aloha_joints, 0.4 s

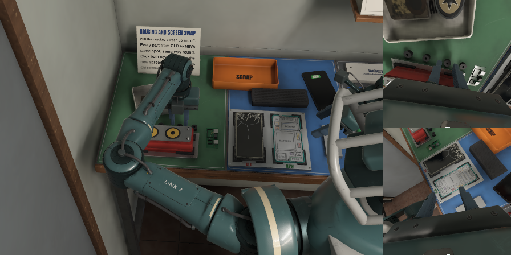R joints 123 44 -101 135 -85 51 35, 349 -29 136, 30 51 -81, 86 -51 -1, 57. L joints 93 54 -89 88 92 -94 21, 508 312 35, 1 0 -100, -23 -97 0, 27. Torso joints 287. Base. Camera -308 417 1010, 62 -11 -77, -17 -98 0
[1.629, 0.934, -1.551, 1.542, 1.598, -1.636, 0.372, 0.25, 2.141, 0.772, -1.769, 2.349, -1.481, 0.898, 0.618, 0.52, 0.287, 0.000, 0.000, 0.000]

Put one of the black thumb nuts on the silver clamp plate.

[1.607, 0.936, -1.555, 1.546, 1.585, -1.613, 0.372, 0.25, 2.141, 0.772, -1.769, 2.349, -1.481, 0.898, 0.618, 0.52, 0.287, 0.000, 0.000, 0.000]
